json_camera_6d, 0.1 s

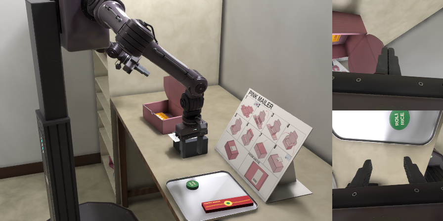R 94 156 1495, 1 91 41, -89 20 -41, 58. L -101 -195 2119, 81 57 16, 39 -72 58, 0. Base. Camera 827, 0 -92 -38
{"right": {"position": [0.094, 0.156, 1.495], "rotation": [0.456, 0.358, -0.815, -0.890, 0.197, -0.411], "gripper": 0.058}, "left": {"position": [-0.101, -0.195, 2.119], "rotation": [-0.440, 0.405, 0.801, 0.392, -0.717, 0.577], "gripper": 0.000}, "base": [0.000, 0.000, 0.000]}

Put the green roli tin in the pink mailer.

{"right": {"position": [0.096, 0.191, 1.459], "rotation": [0.454, 0.343, -0.822, -0.891, 0.182, -0.416], "gripper": 0.058}, "left": {"position": [-0.101, -0.195, 2.119], "rotation": [-0.440, 0.405, 0.801, 0.391, -0.716, 0.577], "gripper": 0.005}, "base": [0.000, 0.000, 0.000]}
